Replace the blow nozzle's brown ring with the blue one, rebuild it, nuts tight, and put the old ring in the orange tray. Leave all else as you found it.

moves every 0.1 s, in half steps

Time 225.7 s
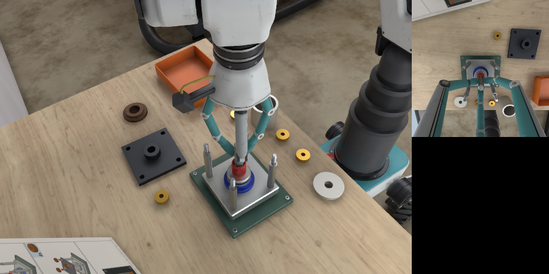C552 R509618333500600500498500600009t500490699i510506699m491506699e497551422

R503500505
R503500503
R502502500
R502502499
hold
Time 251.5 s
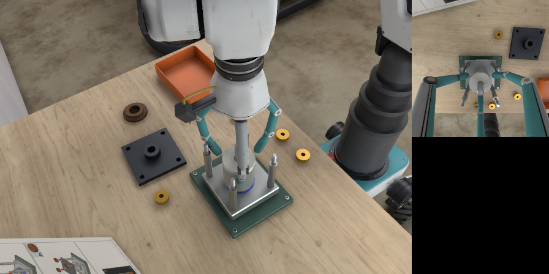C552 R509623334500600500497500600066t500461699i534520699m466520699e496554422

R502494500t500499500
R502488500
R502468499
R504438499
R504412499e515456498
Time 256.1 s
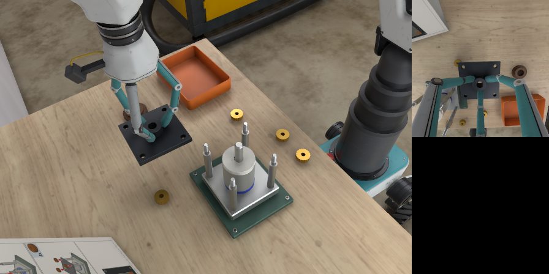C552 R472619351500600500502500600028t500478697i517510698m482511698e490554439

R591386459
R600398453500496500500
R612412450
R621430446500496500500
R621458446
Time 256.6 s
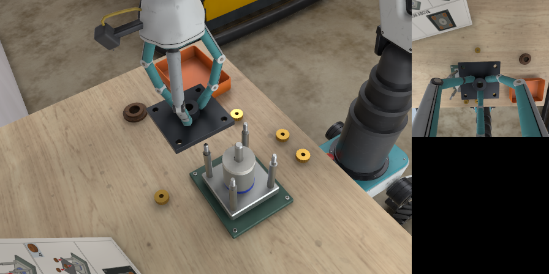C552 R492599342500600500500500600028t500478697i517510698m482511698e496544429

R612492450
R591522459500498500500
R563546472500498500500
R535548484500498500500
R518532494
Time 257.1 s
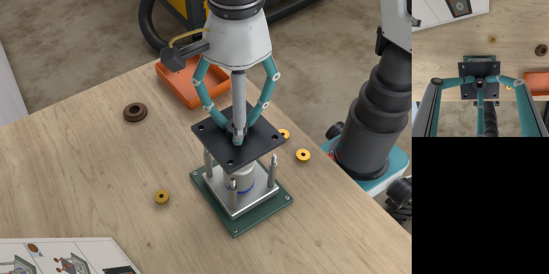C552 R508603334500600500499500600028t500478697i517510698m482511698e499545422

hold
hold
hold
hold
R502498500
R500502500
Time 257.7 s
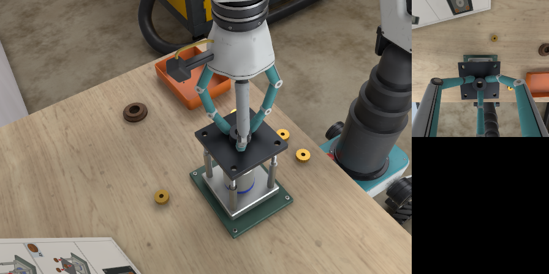C552 R509606334500600500498500600028t500478697i517510698m482511698e499546422

R500508502500502500500t500513497i482490493m519487492
R500510500
R502510500
R504510499
R504510499
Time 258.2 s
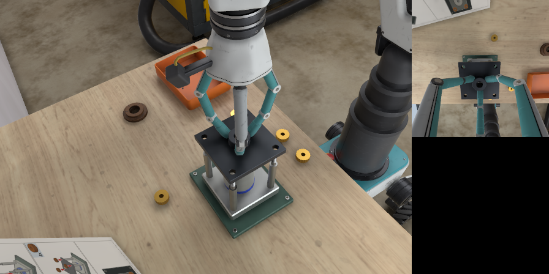C552 R509608334500600500499500600028t500478698i516509698m482510698e498547422

R504512501
R502512500
R502512500
R504510499
R504510499
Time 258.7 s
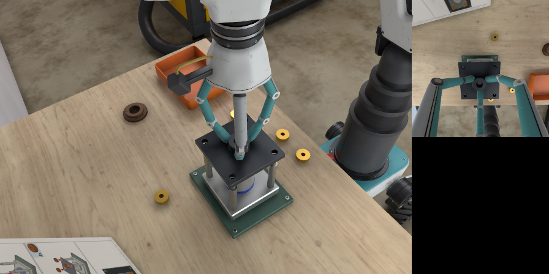C552 R509611334500600500499500600028t500478698i516509698m482510698e498549422

R504510499
R502510500
R502510500
R502510500
R504512499e499506498
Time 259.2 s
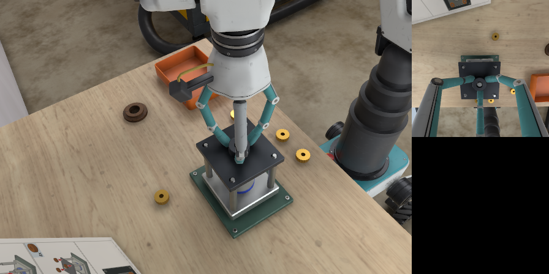C552 R509614334500600500499500600028t500478698i516509698m482510698e497550422

R504512499e498506500
R504512499e499506498
R502510499e498506500
R502508499
hold
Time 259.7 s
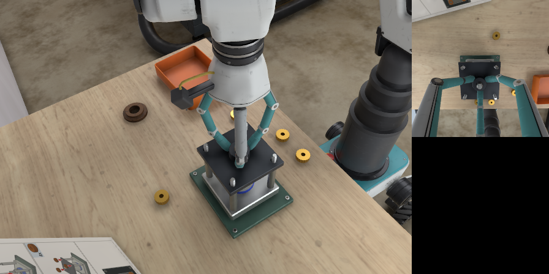C552 R509617334500600500499500600028t500478698i516510698m482510698e497551422

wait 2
R504500499t500511497i486491495m516490494
Rt500504499i495497498m506496498
Rt500499500i501500500m499500500
Rt500499500i501501500m499501500
Rt500498500i501501500m498501500
R502500500t500498500i501501500m498501500
Rt500496500i503502500m496502500
Rt500497500
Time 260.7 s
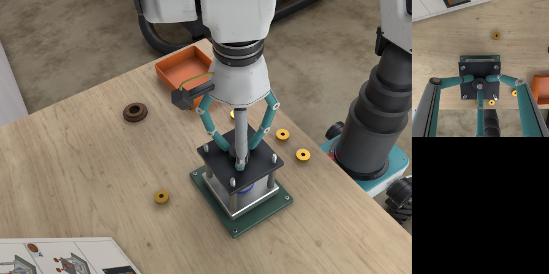C552 R509617334500600500499500600036t500474698i520511698m479512698e497551422

Ri503502500m496502500
Ri502502500m497501501
R502498499
R502492499
R504484499
R504458499t500501500i499499500
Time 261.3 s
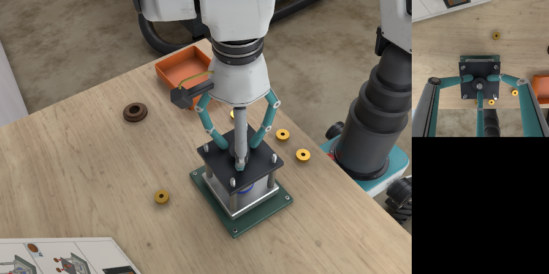C552 R509616334500600500499500600041t500473698i522513698m476513699e497551422

R504430501500498500500t500499501i502501501m499501500
R510416509500490500500t500498501i503501501
R520420519500480500500
R539448543500470500500i502501501m499501501
R556480564500462500500t500499501
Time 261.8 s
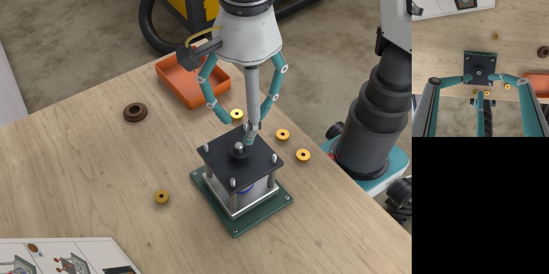C552 R512603338500600500487500599046t500471699i525515699m474515699e498545424

R567518579500456500500i501501501
R572546584500452500500
R572570582502450500500e470532554
R569584577502448500500
R563596568502448500500
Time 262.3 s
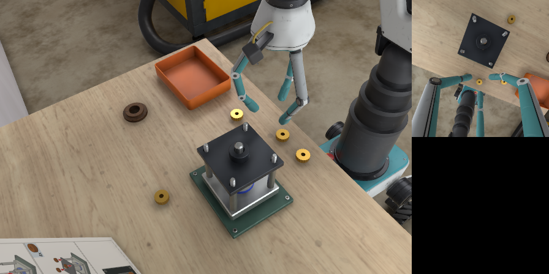C552 R526614354499600499455500589047t500470700i526515700m474515700e493548435

R555608559500450498500
R542608546500452498500
R531602533500454498500
R520578519500458500500
R510554509502464500500
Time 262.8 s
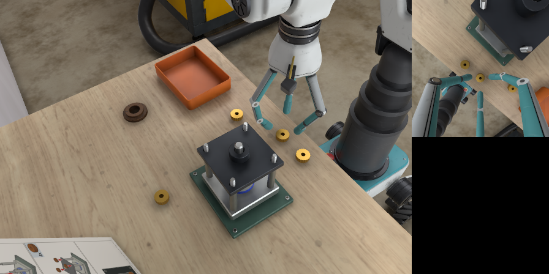C552 R533634362500600500428500570047t500470700i526515700m474515700e489560439

R505530503500476500500
R504514501500486500500
hold
hold
hold
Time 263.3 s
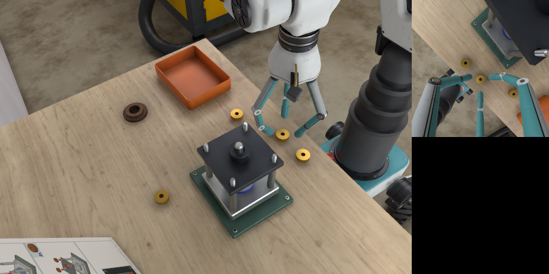C552 R533637362500600500423500563047t500470700i526515700m474515700e488563439

R502518499t500503500i498498500m502499500
R502538499t500504499i496498499m504498499
R502544499t500509497i489493497m511494497
R502536499t500502500i498499500m502499500
Rt500507499i492495498m508496498
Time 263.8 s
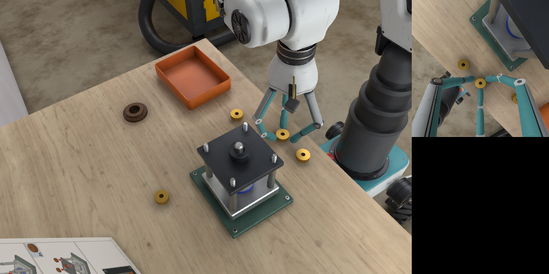C552 R533644362500600500423500563033t500476699i519511698m480511698e488566439

R504510501t500497502i504502502m496502502
hold
Rt500495501
hold
hold
Rt500507500i495497500m505497500
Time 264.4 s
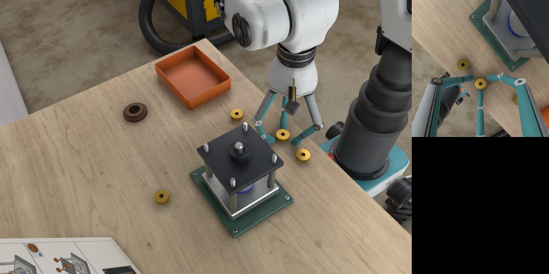C552 R533645362500600500423500563038t500474700i522512700m478513700e488567439

Rt500511500m510495500
Rt500506500i495497500m505497500
Rt500505500i495497500m505497500
Rt500504499i495497498m505497498
Rt500510497i489493496m512493496
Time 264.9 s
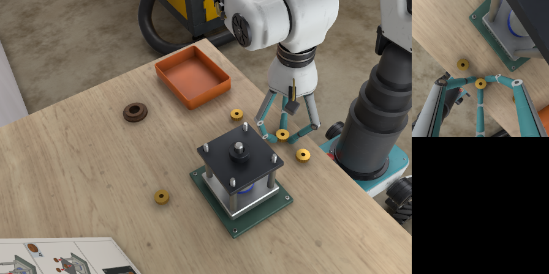C552 R533645362500600500423500563024t500482700i517510700m484509700e488567439

Rt500512496i486492494m515491494
hold
R502486499502494500500
R500466498502482500500e501480502
R495440495500460500500e503470505
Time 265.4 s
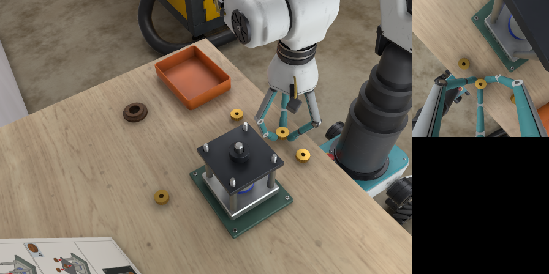C552 R533642362500600500419500559022t500484699i516509699m485509700e488566438

R490418489500434500500
R482404483500412500500
R475400477500394500500
R468400473500382500500t500512496i486491495m517491494
R462402470500374500500t500513495i484490493m519490492
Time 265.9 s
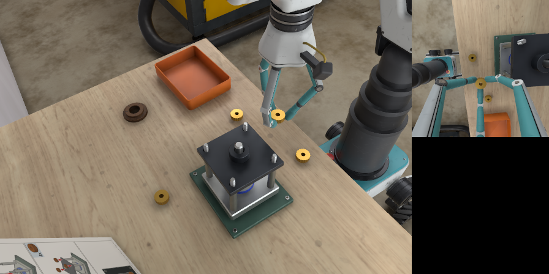C552 R528623359500600500400500496022t500484699i516509699m485509700e489559438

R457406466500370500500t500515495i482489493m520488492
R452410461500368500500e511476482
R449422458500370500500
R445440457500374502500
R450470461500384502500
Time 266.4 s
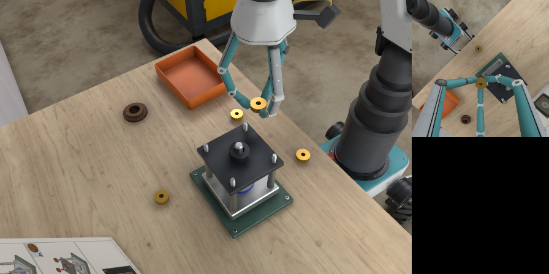C552 R517608351500600500441500420022t500484699i516509699m485509699e491555434

R462508470500396502500
R476526482500420500500
R488524491500452500500
R497510495500476502500
R502502499500492502500t500509497i487492495m514491494
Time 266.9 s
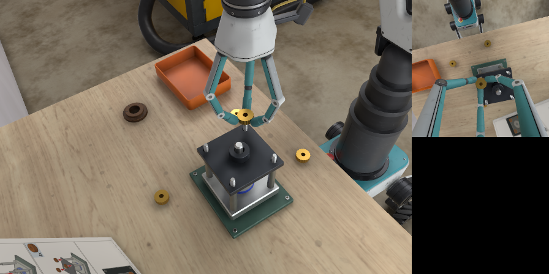C552 R512611348500600500480500402022t500484699i516509699m485509699e491558432

hold
hold
Rm514492495
R504502501500496500500
R504506501500490500500
R504510501500486500500
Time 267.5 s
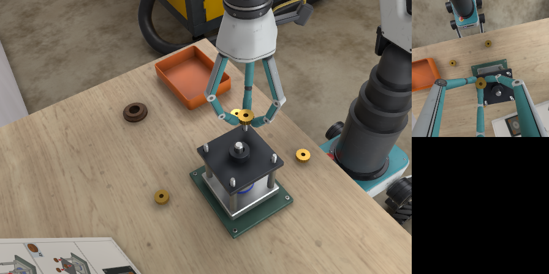C552 R512612348500600500482500402022t500483699i516509699m485509699e491559432

R504510501500484500500
R504510501500484500500
R502510499500486500500
R502512499500490500500
R502512499500496500500
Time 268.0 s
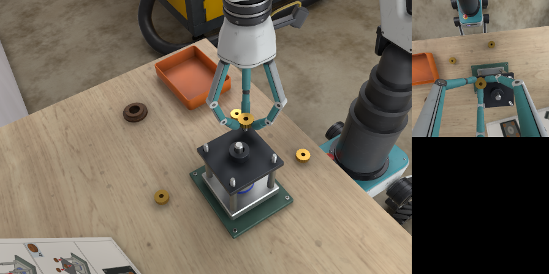C552 R512614348500600500492500400022t500483699i516509699m485509699e490560432

R504508499500512502500
R502504499500534502500
R502500499500572500500
R504498499500606500500t500511497i486492495m515491494e501488504
R504498499500630500500t500510497i486493495m514491494
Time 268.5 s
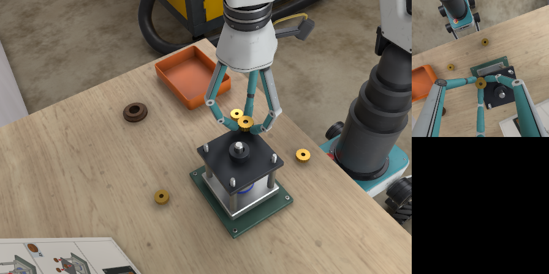C552 R512616348500600500461500408022t500483699i516509699m485509699e490560432

R504498499500640500500m514491495
R502498499500644500500m513491495
R502498499500646500500
R502498499500646500500
R502498499500646500500e502482507
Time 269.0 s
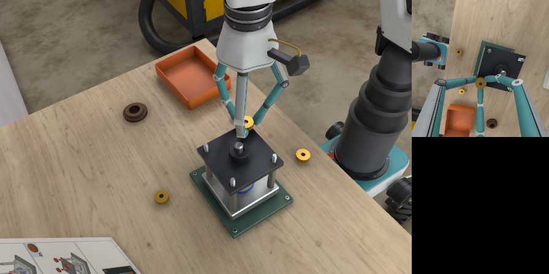C552 R512616348500600500402500482022t500483699i516509699m485509699e491557433

R502498500500646500500
R502498500500648500500
R502498500500648500500t500511497m514491495
R502498500500646500500i486494495
R502498500502646500500i485493495
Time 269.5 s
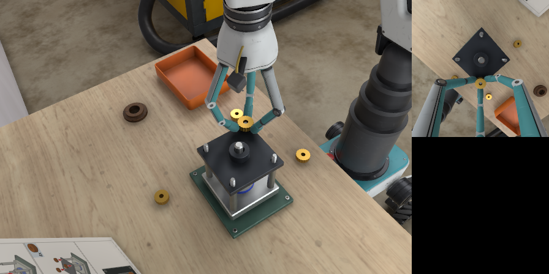C552 R512616348500600500434500575022t500483699i516509699m485508699e492554434

R502498500502646500500t500513496i484492494m516490494
R502498500502646500500t500515495i482491493m518489493e506476501
R502498500500646500500t500516495i481491493m519488492
R502496500500646502500
R502496500500648500500t500515495
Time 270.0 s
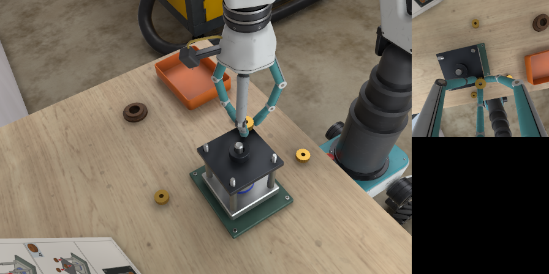C552 R512616347500600500530500596022t500483699i515509699m485508699e493549434

R502498500500648500500
R504498501500646500500
R504498501502646500500
R504498501502646500500
R504498501500646500500e510474500
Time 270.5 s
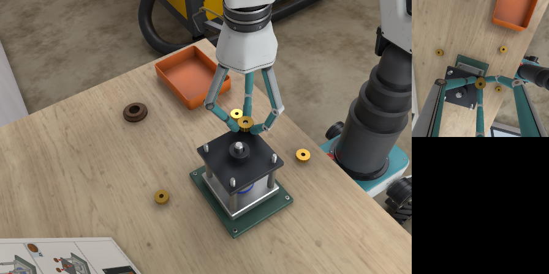C552 R512616347500600500597500524022t500483699i515509699m485508699e494545435

R504496501500646500500
R504496501500646500500i483489493m520489492
R504496501500646500500
R504498501500646500500
R504496501500640500500e514468503
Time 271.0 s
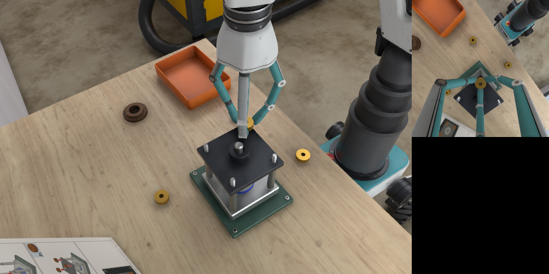C552 R512616348500600500571500430022t500483699i515509699m485509699e496539436

R504498501500602500500
R504496501500558500500
hold
hold
hold
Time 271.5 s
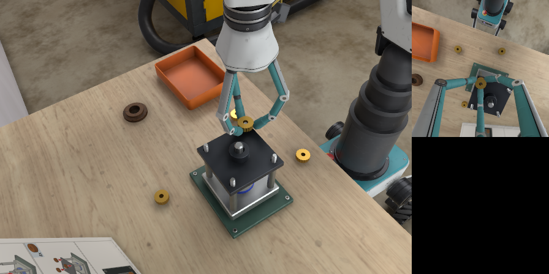C552 R512616348500600500533500406022t500484699i516509699m485509699e498536436

hold
R504496499500494500500t500507498i491495497m510494497
R502496499500482500500t500501500i500500501m500500501
R502496499500440500500t500499500i501500500m499501500
R503498497500396500500t500498500i502500500
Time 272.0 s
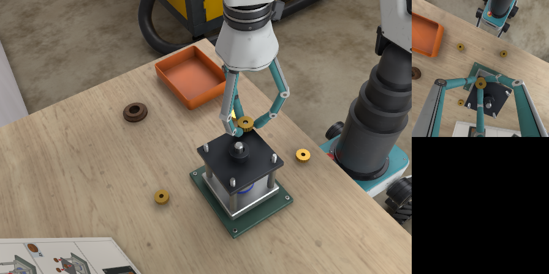C552 R512616348500600499550499413025t500482699i517510700m483510700e497536436

R503498497500364500500t500498500i502500499m499501499
R502500499500348500500t500498500i502501500m498502500
R504498499500344500500t500496500i503502500m496503500
R504498501500342502500t500496500m497502500
R502498499500340502500t500497500e491528496
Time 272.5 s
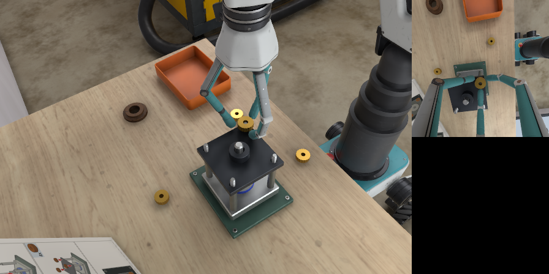C552 R512616348500600500600500501035t500477699i521511699m479512700e494544435

R502498499500340500500i501501500
R502498499500340500500
R504498499500340500500
R502498500500340502500
R502498500500340502500
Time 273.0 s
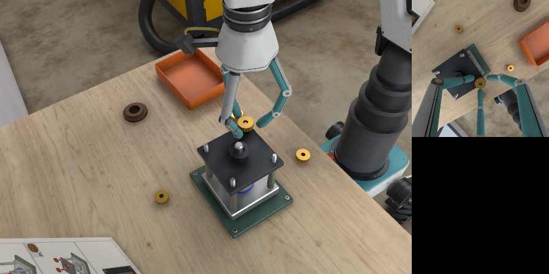C552 R512616347500600500543500590036t500476699i521512699m479512700e493549434

R502498499500342500500e494522500
R504498499500342500500
R504498499500340500500
R504498501500340500500
R502498500500340500500
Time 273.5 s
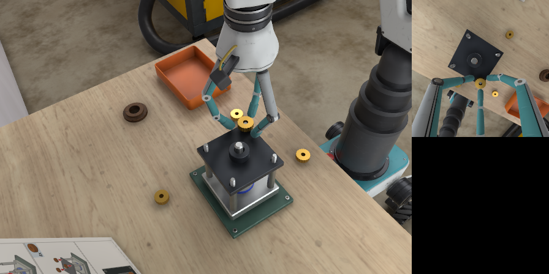C552 R512616348500600500437500578036t500476699i521512699m479512700e492553433

R502498499500340500500
R502498499500340500500
R502498499500340500500e496518499
R502498499500342500500
R504498501500342500500
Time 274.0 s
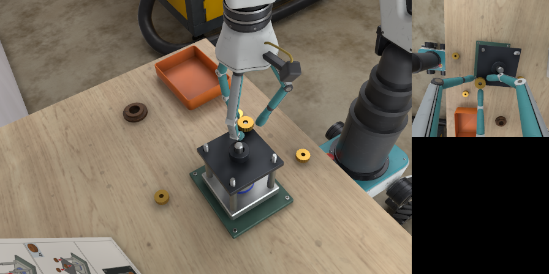C552 R512616347500600500402500478036t500476699i521512699m479512700e491557432

R504498501500340500500
R504498499500340500500
R502500499500340500500e498510500
R502498499500348500500
R502498500500390500500
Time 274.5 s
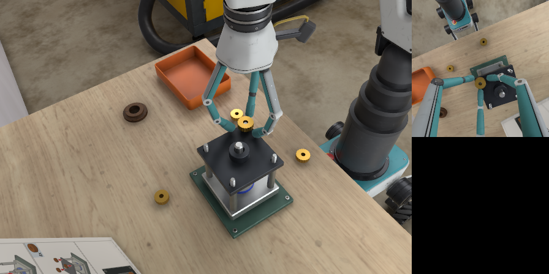C552 R512616347500600500475500403036t500476699i521512699m479512700e491560432

R502498500500438500500
hold
hold
hold
R504498499
R504498499500502500500t500505500i496498500m504497500
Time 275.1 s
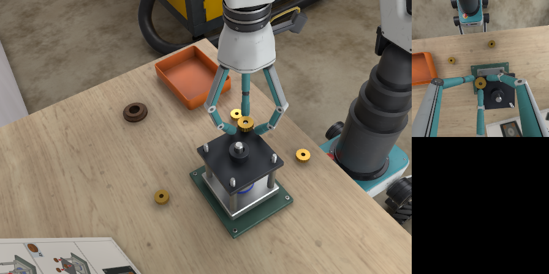C552 R512616348500600500492500400036t500476699i521512699m479512700e490560432

R504498499500506500500
R504496499500516500500i496498500m504497500
R502496499500530500500t500504500i496498500m504497500
R502498499500558502500t500504500i496497500m504498500
R504498499500592502500t500504499i495497498m506497498
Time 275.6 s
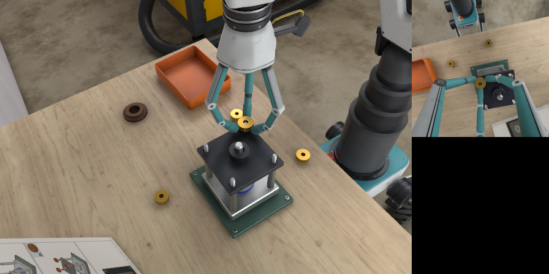C552 R512616347500600500477500403025t500481700i517509700m484510700e490560432

R504498499500620500500t500508497i489495496m510493496
R504498499500634500500t500512496i485493494m514490494
R502498499500640500500t500511496i486493495
R502498499500644500500
R502498499500644500500e501488504
